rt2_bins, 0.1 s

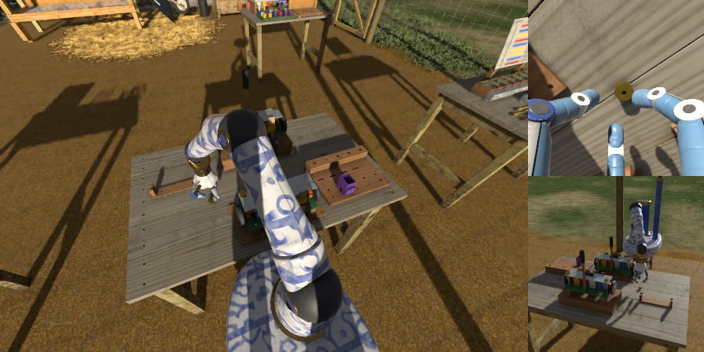R 558 152 66, 0 0 -100, 92 39 0, 40, tips 0 -28 146, 24 14 146, -25 14 146. Base. Camera 12 123 785, 60 -23 -77, -36 -93 0

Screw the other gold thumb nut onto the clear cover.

0 130 129 125 128 128 140 184 128 128 128 128 128 128 128 128 128 128 128 128
